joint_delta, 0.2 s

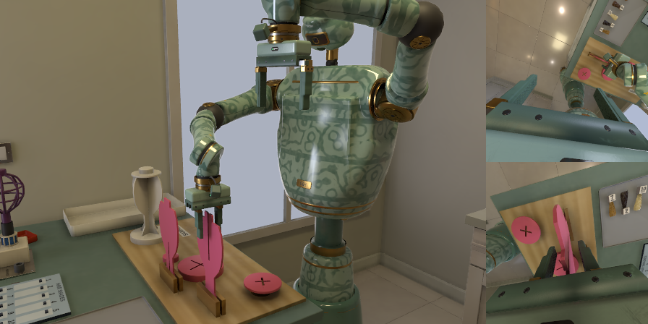R joints 81 4 -98 60 -122 91 -50, 515 -13 229, 0 1 -100, 98 -18 0, 42. L joints 131 32 -113 77 162 -119 81, 488 217 577, 1 0 -100, 0 -100 0, 110. Torso joints 504. Base. Camera 1096 782 628, -65 -73 -21, -75 66 0

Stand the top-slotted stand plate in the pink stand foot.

R501499500498501501498460
